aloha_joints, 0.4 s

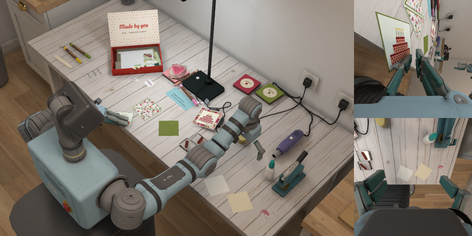R joints 75 0 43 0 -114 0, 569 -212 218, 6 0 -100, 0 -100 0, 120. L joints -4 44 73 -63 52 -7, 421 342 20, 66 -62 -42, 24 -36 90, 14. Torso joints 304. Camera -310 -784 1527, 46 49 -75, 73 -69 0
[-0.070, 0.776, 1.275, -1.095, 0.914, -0.126, 0.11, 1.309, -0.001, 0.742, -0.001, -1.989, 0.002, 1.00, 0.304]

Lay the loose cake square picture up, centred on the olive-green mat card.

[-0.231, 0.837, 1.418, -0.925, 0.725, -0.160, 0.11, 1.306, -0.001, 0.750, -0.001, -1.994, 0.002, 1.00, 0.304]
